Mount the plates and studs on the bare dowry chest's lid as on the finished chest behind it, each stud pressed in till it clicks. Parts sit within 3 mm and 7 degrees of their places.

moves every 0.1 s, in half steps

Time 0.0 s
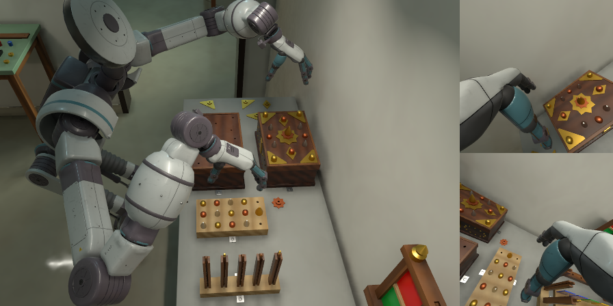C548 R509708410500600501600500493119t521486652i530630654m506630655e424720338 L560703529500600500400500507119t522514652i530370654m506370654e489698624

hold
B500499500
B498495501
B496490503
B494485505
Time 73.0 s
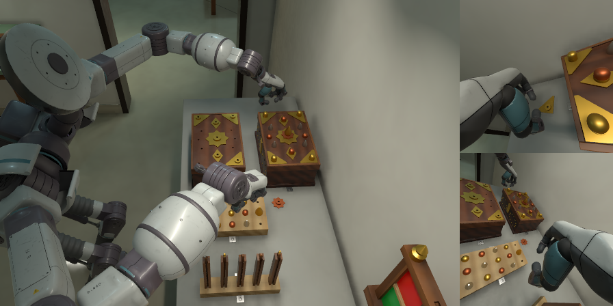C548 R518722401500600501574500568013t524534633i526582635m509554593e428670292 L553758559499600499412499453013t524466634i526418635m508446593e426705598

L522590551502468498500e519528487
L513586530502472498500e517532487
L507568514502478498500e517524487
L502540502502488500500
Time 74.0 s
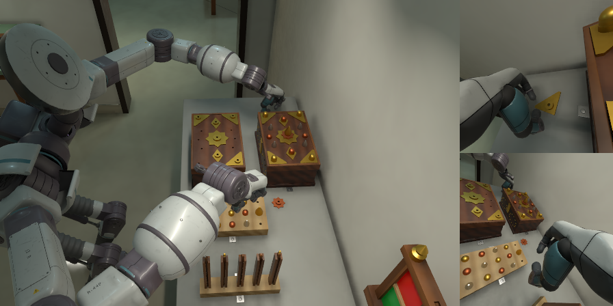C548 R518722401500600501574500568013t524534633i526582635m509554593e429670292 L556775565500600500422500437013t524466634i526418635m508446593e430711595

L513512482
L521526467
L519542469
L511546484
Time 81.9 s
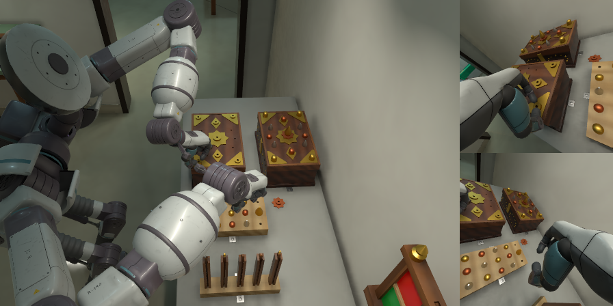C548 R518722401500600501574500568013t524534633i526582635m509554593e429670292 L477749462500600500432500426007t524463634i527427636m509445580e462659549

L500502500
hold
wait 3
R517520519e526518511 Lt501493497i501506497
R535542537e549522526 Lt500500499i500501500
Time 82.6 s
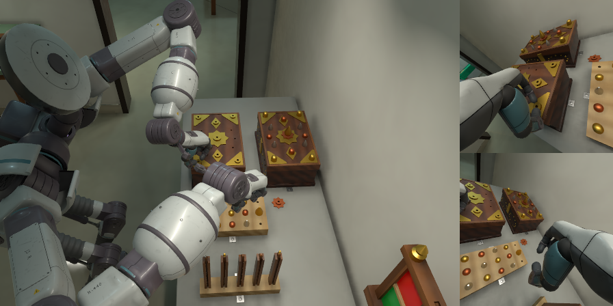C548 R519723402500600501574499568013t524534633i526582635m509554593e430671293 L477749462500600500432500426007t524463634i527427636m509445580e462659549

R550564554 Lt500501500i500499500
R554566558 L502500500t500501500
R535546539 Lt500501500i500498500
R513516515 Lt500502500i500498500
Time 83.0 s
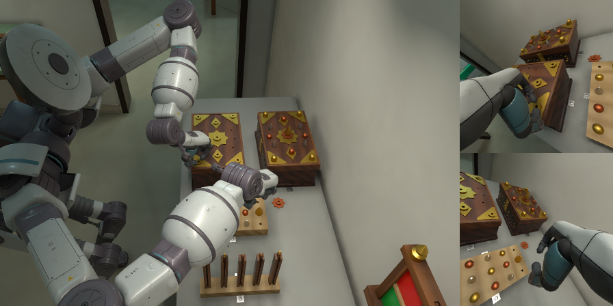C548 R528735412499600500574501568013t524534633i526582635m509554593e443674301 L477749463500600500432500426008t524464634i527426636m509445580e462659549

Lt500505500i499495500m500500501
Lt500505500i499492500m500501506
Lt500502500m500500507
Lt500499500m500500508
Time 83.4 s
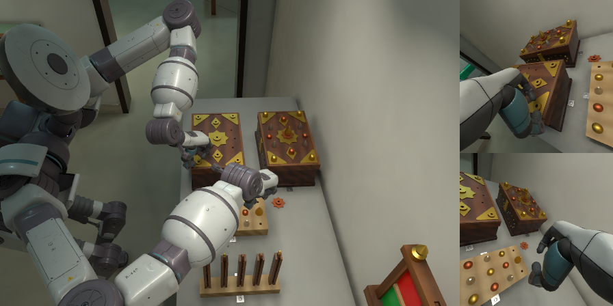C548 R528735412500600501574500568013t524534633i526582635m509554593e442674301 L477749462500600500432500426017t524469633i526418636m509446585e462659549

R502502502 Lm500500507
R502500502 L502500502m500500506
Lt500499500
L500500500
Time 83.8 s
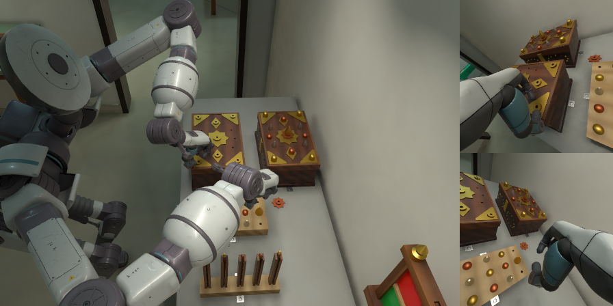C548 R529735412500600501574500568013t524534633i526582635m509554593e443674301 L477749463500600500432500426016t524467633i526417636m509445592e462659550

hold
hold
Re500488504
Re496468506
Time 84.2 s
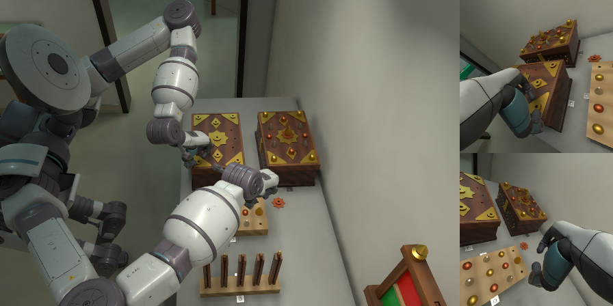C548 R529735412500600501574500568013t524534633i526582635m509554593e443673301 L477749462500600500432500426015t524467634i526417636m509445593e462660549

Re494458508
Re494452512
Re493450514
R500500500e493448516
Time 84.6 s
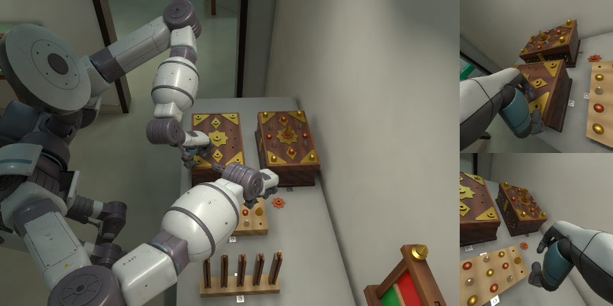C548 R529735412500600501574500568013t524534633i526582635m509554593e442664304 L477749462500600500432500426015t524467634i526417636m509445593e462660549

Re493448518
Re493448520
Re493448522
Re495454522
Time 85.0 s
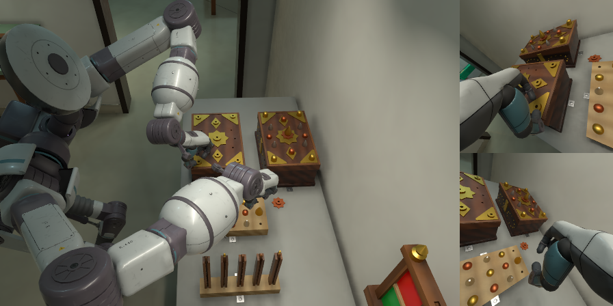C548 R529735412500600501574500567013t524534633i526582635m509554593e440653308 L477749462500600500432500426015t524467634i526417636m509445593e462660549

hold
hold
hold
hold
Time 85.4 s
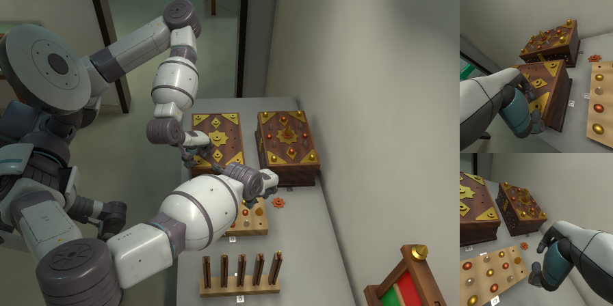C548 R529735412500600501574500567013t524534633i526582635m509554593e440650309 L477749462500600500432500426015t524467634i526417636m509445593e462660549

hold
R511518514e520522505 L503486528t500499500i500502500
R527538531e544548512 L506470556t500500499i500501499
R540558545e561572518 L507458582t501497499i501504499m500500499
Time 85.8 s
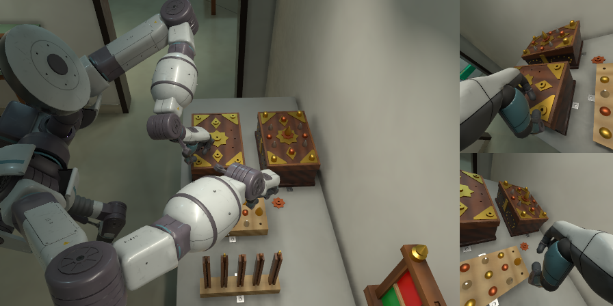C548 R531739415500600501574500567013t524534633i526582635m509554593e444655310 L478746468500600500432500426014t524466633i526418636m509445593e458658556

R548564554e567586524 L509452594500502500500t500499500i500502500m500501500
R550572554e567580534 L508448600i500501500
R548572552 L508448600500502500500t500495498i500505498m500500498
R548572554 L506448600t500499500i500499500m500500501e400504598
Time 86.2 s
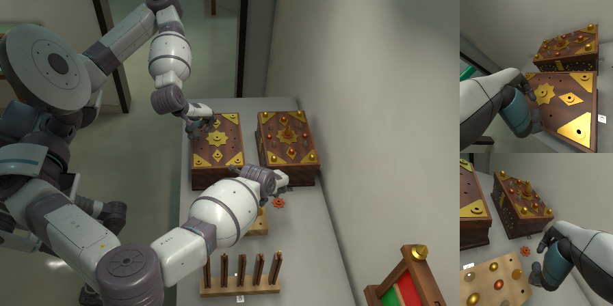C548 R541753426499600500574501567013t524534633i526582635m509554593e458670318 L479735488500600500431500427010t524464633i526421635m509446592e440657577

R548574554 L508450600500502500500i500501500m500500501e401512588
R548576552 L508450600t500501501i500498501e399516582
R544574548 L508450600e407538577
R535564537 L508448600e411550571
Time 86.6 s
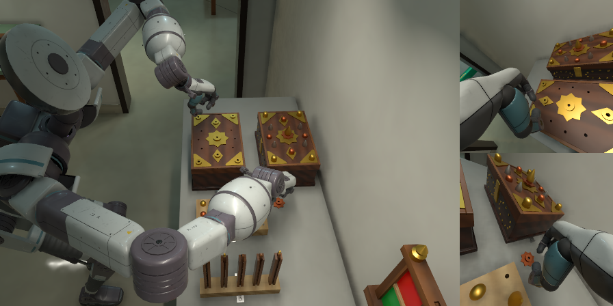C548 R551768437499600500574501567013t524534633i526582635m509554593e469677331 L481725509500600500431500428010t524464633i526421635m509446593e419661595

R525548527 L510450598500502500500e418560563
R512528512 L508450598e424560551
R504508504500498498500 L508450600502502500500
L506450600e431548537
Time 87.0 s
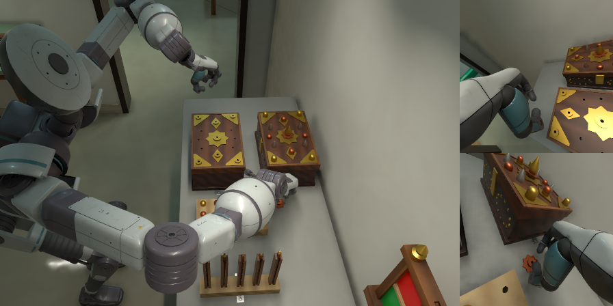C548 R554775441499600500574500568013t524534633i526582635m509554593e472680335 L483714530499600499430499429010t524463633i526421635m509446593e403673607

R500498498500500498500 L508450600
L508454600500502498500
L510454600e443534520
L508452600e451532516
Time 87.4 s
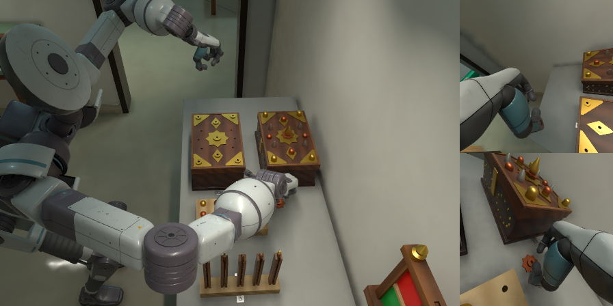C548 R554775440500600500574499568013t524534633i526582635m509554593e472680335 L484704551500600499429500430010t524463633i526421635m509446593e389681613

L508454602502502500500e458526512
L510454602e460518511
L510456602e466516509
L508458602e470514507
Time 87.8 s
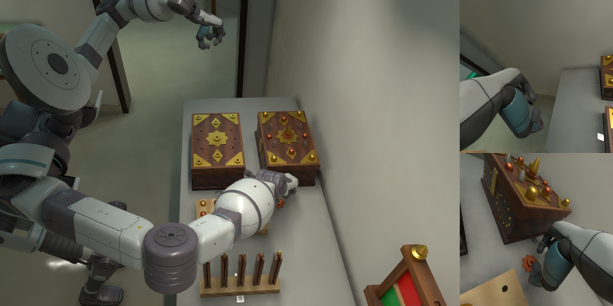C548 R554775440500600501574499568013t524534633i526582635m509554593e472680335 L486694573500600500428500430010t524463633i526421635m509446593e381686615

L508464600500502500500e474512505
L507480586
L506494566
L503500536
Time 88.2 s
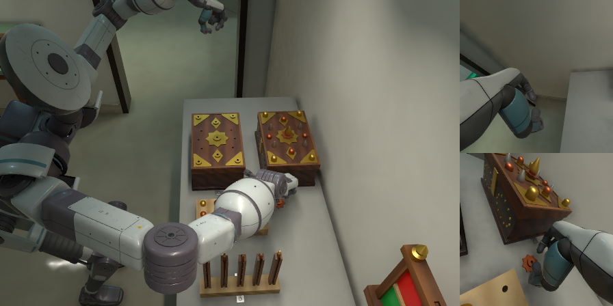C548 R554775440500600500574499568013t524534633i526582635m509554593e472680335 L487690591499600499427499431010t524463633i526421635m509446593e376688616

L502500512
hold
hold
hold
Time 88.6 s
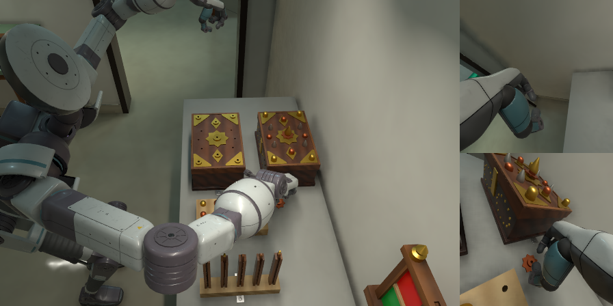C548 R554775440500600501574499568013t524534633i526582635m509554593e472680335 L488689592500600500428499431010t524463633i526421635m509446593e376688616

hold
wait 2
L500500498
R498500498
L500498498
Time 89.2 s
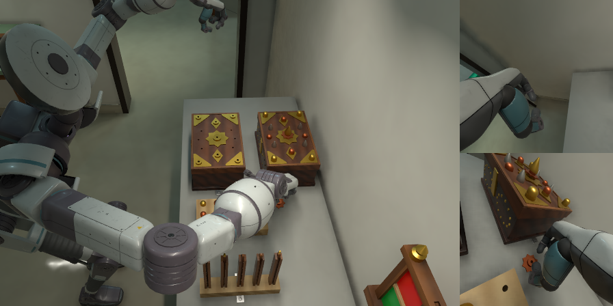C548 R554775440500600500574499568013t524534633i526582635m509554593e472680335 L488690592500600500428500431010t524463633i526421635m509446593e376688616

hold
hold
hold
R498516500
R494532498500502500500
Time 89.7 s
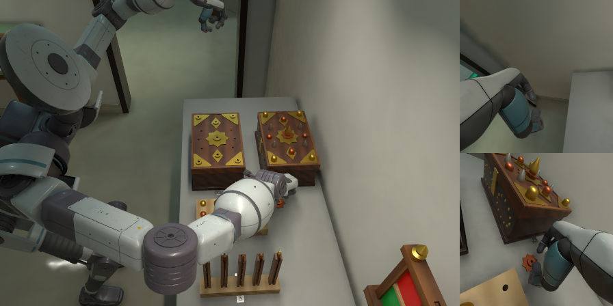C548 R554775440500600500574499568013t524534633i526582635m509554593e472680335 L488689592500600500428500431010t524463633i526421635m509446593e376688616

R494542498
R498536500
R500522500
R500510500
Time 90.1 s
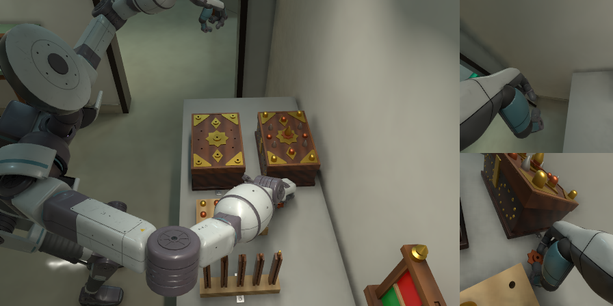C548 R553782440501600501574499567013t524535633i526581634m509554593e473684335 L488689592500600500428500431010t524463633i526421635m509446593e376688616

L500502500
Ri500501502
R500508498t500500501
R502500500i499501502
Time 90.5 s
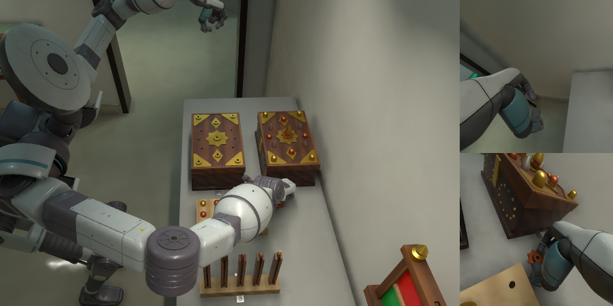C548 R554782440501600501574499567012t524535633i526581634m509554593e473684335 L487689592500600500428500431010t524463633i526421635m509446593e376688616

R502492502t500501501i499500502
Rt500505500i500496501e502490506
Ri501494500
R500498500i501494499
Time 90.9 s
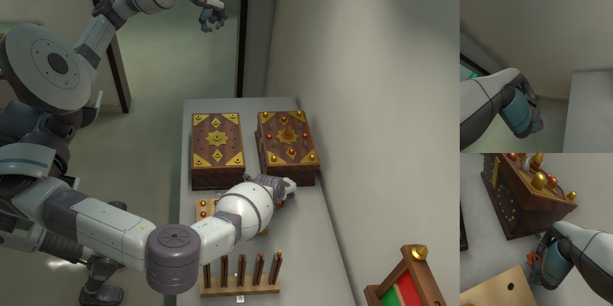C548 R554781440500600501574499567008t524538634i526578636m509554593e473682336 L488689592500600500428500431010t524463633i526421635m509446593e376688616

Rt500497500i501494500
Rt500499499i500498499
Rt500501498i500497498m500500498
Rt500504498i500497498m500500496
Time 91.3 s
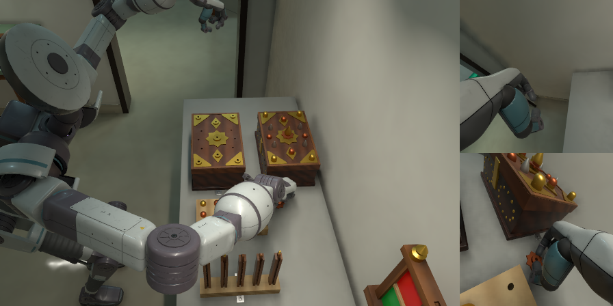C548 R554780440500600500574499567007t524537633i527574635m509554592e473682336 L488689592500600500428500431010t524463633i526421635m509446593e376688616

Ri501496499
Rt501505499m500500496
Rt501506498i501495498m500500497
R502496500t501507498i501494498m500500497
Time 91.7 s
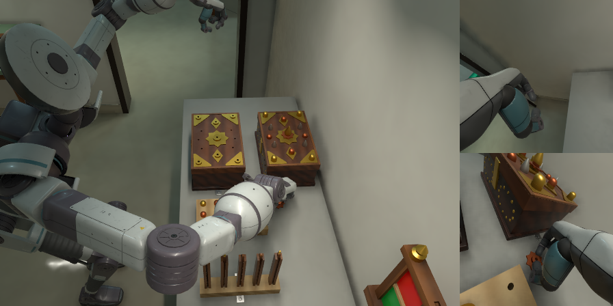C548 R554780440500600501574499567006t524537633i527574635m509555587e473682336 L487689592500600500428500431010t524463633i526421635m509446593e376688616

R502480500500502500500m500500497
R500454502500504500500t501508497i501493497
R496424504500510500500t500509497i501491496m500500498
R490402510500514500500e486438499
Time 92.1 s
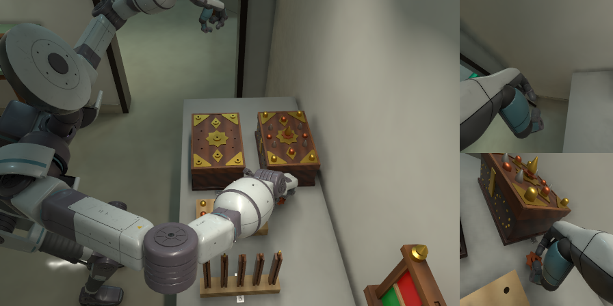C548 R554772440500600501577499564006t524538634i527574636m509555584e472678335 L488690592500600500428500431010t524463633i526421635m509446593e376688616

R481392517500518500500t501510496i502490495m500500498
R473392527500518500500
R463400535500518502500t502511495m500501498e486436511
R454406542500518500500t501512495i502489494e487438518
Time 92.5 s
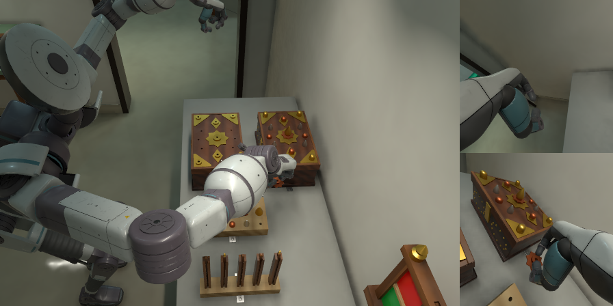C548 R548750445500600501584499554006t524538634i527573636m509555582e468664335 L488689592500600500428500431010t524463633i526421635m509446593e376688616

R444416550500520500500e495466516
R438424556500520500500t501513494i502488493m500500498e499472520
R432434562500518502500e501460534
R427444567498518502500e507466540
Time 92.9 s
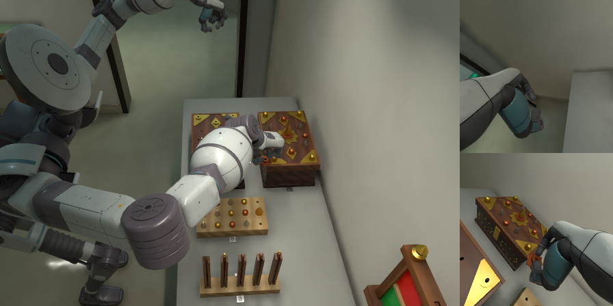C548 R535734456501600501591499542006t524538634i527573636m509555580e467656340 L488689592500600500428500431010t524463633i526421635m509446593e376688616

R421456571498520502500e514484543
R419466573500520500500e514476555
R417478575500518500500e520486561
R415488577500518500500t502514494m500501499e528502567
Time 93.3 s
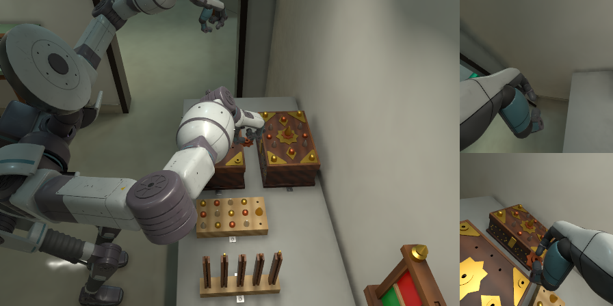C548 R521728469501600501595499530006t524538634i527573636m509555580e470652350 L488690592500600500428500431010t524463633i526421635m509446593e376688616

R415502575500518502500e527500579
R417514575500518502500e521486589
R421532571500518502500e518486597
R428548563500518500500
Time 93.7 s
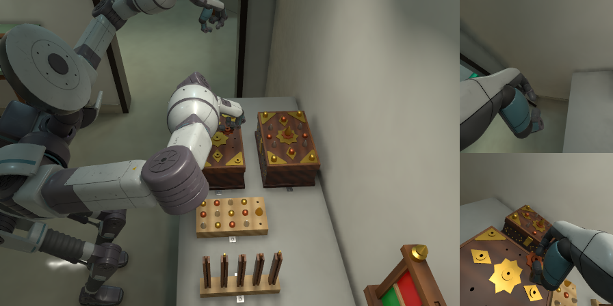C548 R501730486500600501599500515007t524538634i527573636m509556579e475651368 L488689592500600500428500431010t524463633i526421635m509446593e376688616

R450558544498516500500
R473558523498512502500
R492536508500506502500
R498512500
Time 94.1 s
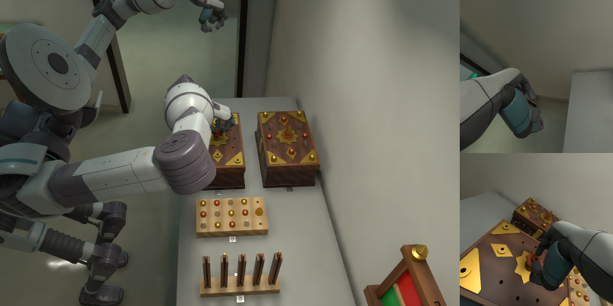C548 R494741492500600500600500506007t524538634i527573636m509556579e478654379 L488690592500600500428499431010t524463633i526421635m509446593e376688616

hold
hold
hold
hold
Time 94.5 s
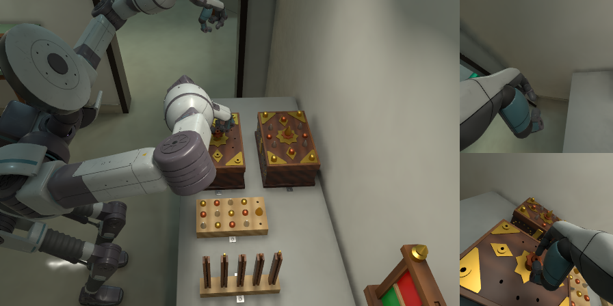C548 R494741492500600500600500506007t524538634i527573636m509556579e478654379 L487689592500600500428500431010t524463633i526421635m509446593e376688616

hold
hold
hold
R496512498500502500500
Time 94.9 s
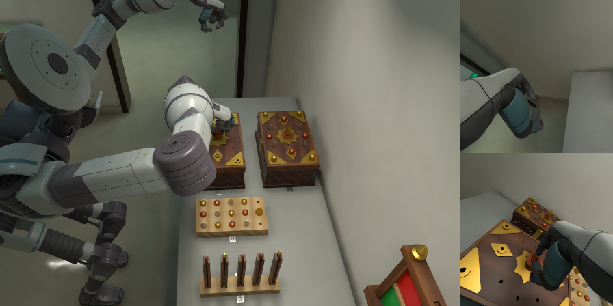C548 R494741492500600500600500506007t524538634i527573636m509556579e478654379 L488689592500600500428500431010t524463633i526421635m509446593e376688616

R494524498
R494528498500502500500 L500500500
R498520500
R498510500
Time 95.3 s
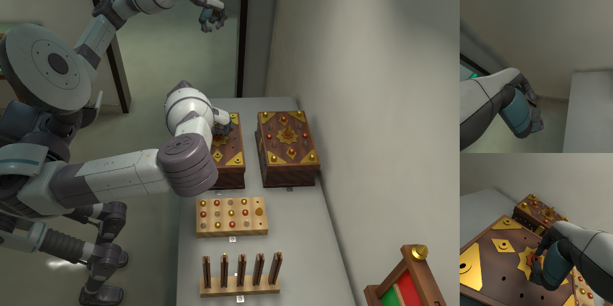C548 R493746492500600500600500505007t524538634i527573636m509556579e479656380 L488689592500600500428500431010t524463633i526421635m509446593e376688616

hold
R500502500
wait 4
Rt501507497i501494497
Rt500499500i500499500
R500500500i500501500
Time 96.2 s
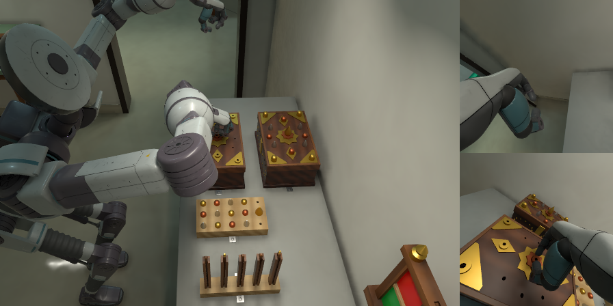C548 R493746492500600500600500505007t524537634i527573636m509556579e480657380 L487689592500600500428500431010t524463633i526421635m509446593e376688616

R500496498t500499500
R500480488500504500500t500499500i500502500e490478490
R501462470500506500500t500497500i499506500m500499505e485472473
R502468438500510498500t500494499i499508499m500498509e482476445
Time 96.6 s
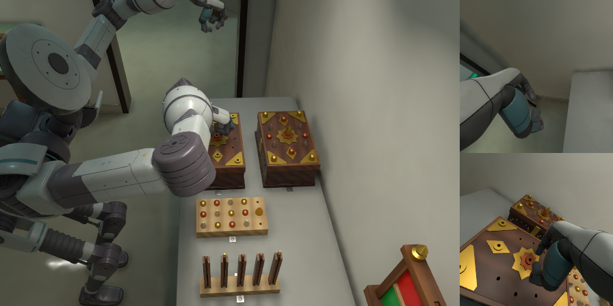C548 R493741488500600500600500502011t524535634i526577636m509556582e478653378 L487689592500600500428499431010t524463633i526421635m509446593e376688616

R501490406500516500500t501501499i500502499m500498509
R502508390500518500500t500499500i500502500m500500507
R504514390500518502500t500501500i500501500m500500505
R502520392498518502500t500501500m500500504e477506415
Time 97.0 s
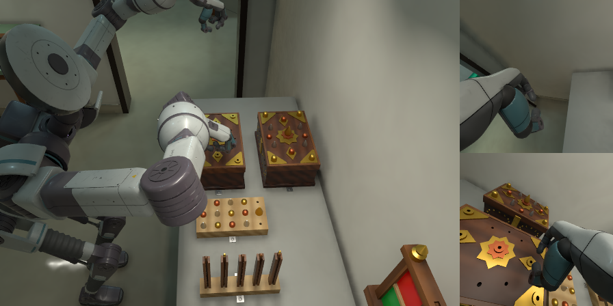C548 R494742468501600501600500491013t524534634i526580635m509554590e474653360 L488689592500600500428500431010t524463633i526421635m509446593e376688616

R502522394498518500500t500501500e475508417
R502526394498518500500e473514417
R502528394498518500500e471518417
R502530394498518500500e469524419
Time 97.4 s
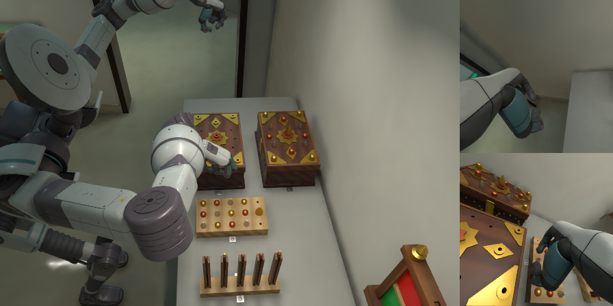C548 R494747444501600500597499477012t524535633i526581635m509554593e468656342 L487689592500600500428500431010t524463633i526421635m509446593e376688616

R502532396498518500500e465522417
R502536396500518502500e461526421
R502536398500518502500e461552415
R502540400498518500500e463570415
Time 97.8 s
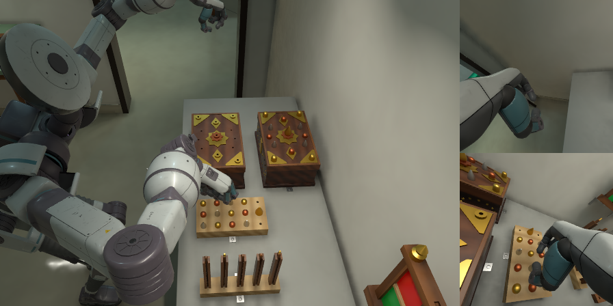C548 R495755422500600501594500465012t524535633i526581635m509554593e460664324 L487689592500600500428500431010t524463633i526421635m509446593e376688616

R502548404498518500500
R501546426498514500500
R500542450498512500500
R499526476
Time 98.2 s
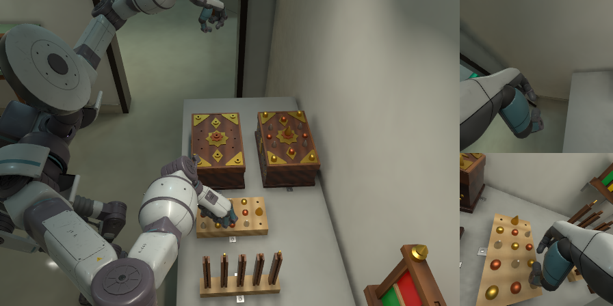C548 R495764408500600500590500455012t524535633i526581635m509554593e454674312 L487689592500600500428500431010t524463633i526421635m509446593e376688616

hold
hold
hold
hold
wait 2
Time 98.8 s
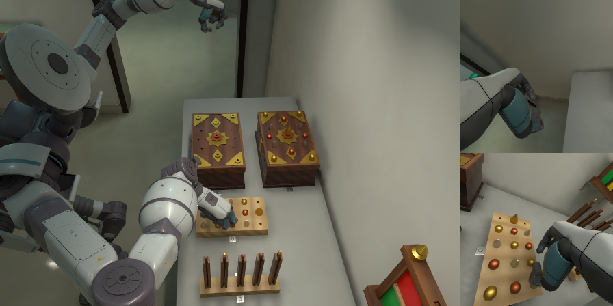C548 R495764408500600500589500455012t524535633i526581635m509554593e454675311 L487689592500600500428500431010t524463633i526421635m509446593e376688616

R502520500
R500540500
R500548498
R500542498e510516506
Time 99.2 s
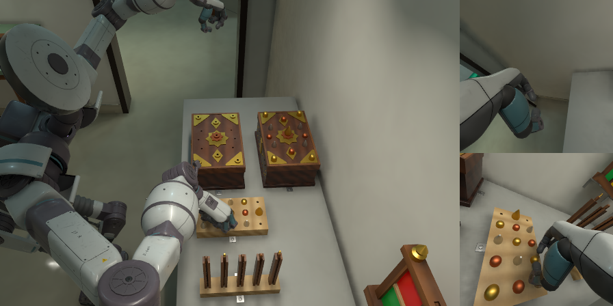C548 R495771408500600500589500455012t524535633i526581635m509554593e455679312 L487689592500600500428500431010t524463633i526421635m509446593e376688616

R500526500
hold
hold
hold
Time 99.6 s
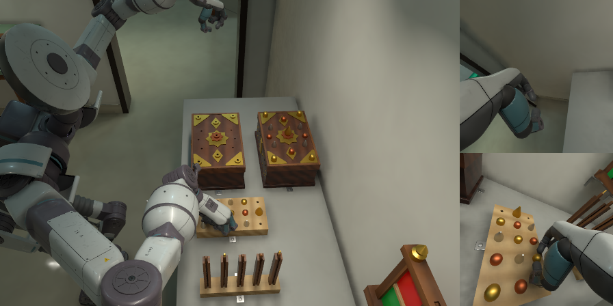C548 R495773408501600500589499455011t524536633i526581634m509554593e456679312 L487689592500600500428500431010t524463633i526421635m509446593e376688616

R500500500t501499501i500500502
R500494500t501500501
R500494500t500504500i500496501
Ri501495500
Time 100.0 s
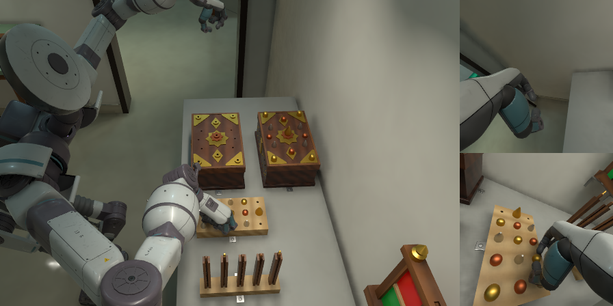C548 R495772408500600500590499455009t524537634i526579636m509554593e456679312 L487689592500600500428500431010t524463633i526421635m509446593e376688616

Ri501494500
Rt500502500i501495500
Rt500497499i500499499
Rt501502498i501495497m500500498
Rt501508496i501491495m500499496
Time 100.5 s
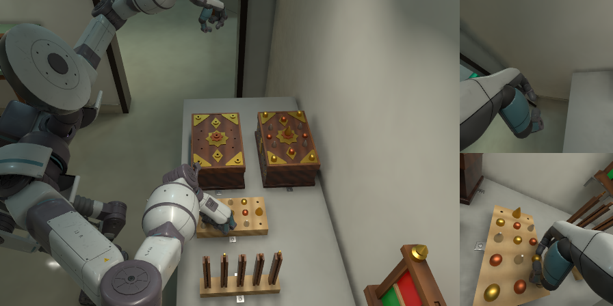C548 R495772408500600500589499455007t524537633i527575635m509554592e456679312 L487689592500600500428500431010t524463633i526421635m509446593e376688616

Rt502512495i502488494
Rm500500496
Rt501514494i502487494m500500496
Rm500500496
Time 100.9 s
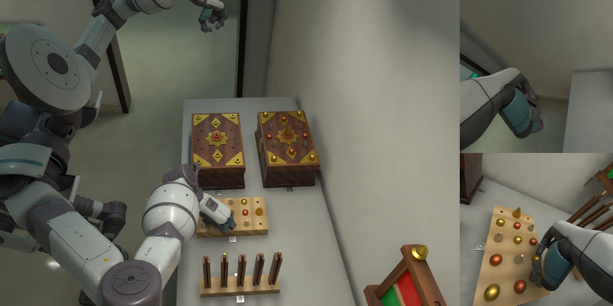C548 R495772408500600500589500455005t524539633i527574635m509554587e456679312 L487689592500600500428500431010t524463633i526421635m509446593e376688616

Rm500500496
R500496500m500500496
R500474500
R502448502t502510496i502490496m500500496
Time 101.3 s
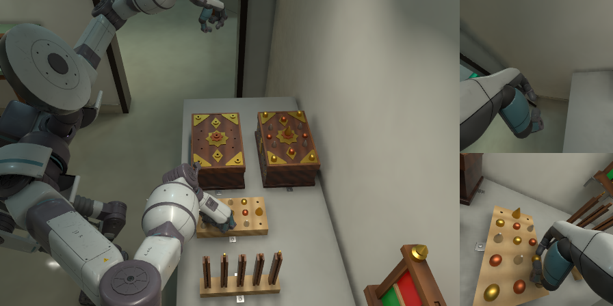C548 R495770408500600500589500455005t524539633i527574635m509554582e455678312 L488689592500600500428500431010t524463633i526421635m509446593e376688616

R503426520t501508496i501492496m500501497e496458506
R505418540t501506497i501494497e511448530
R510422568500500500500t501508497i501493496m500502499e532446559
R513432591t501509496i501492495e547450580
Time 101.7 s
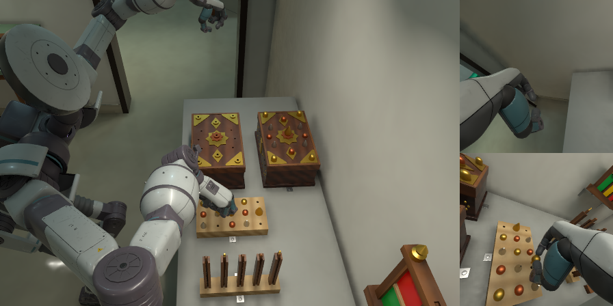C548 R496754415501600500589499455005t524538633i527574635m509555579e457668317 L487689592500600500428500431010t524463633i526421635m509446593e376688616

R512444605t502510496i502490495e555456594
R514452609t502512495i502489495e554464602
R514458609t502513494i503488494e550470608
R512462611t502514494i503487493e544470608
